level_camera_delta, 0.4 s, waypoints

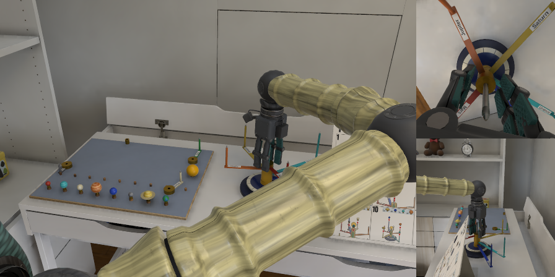R 177 559 938, 0 100 0, 72 0 69, 47. Camera 669, 0 46 89, 100 0 0

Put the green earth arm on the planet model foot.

R500479500500501500500
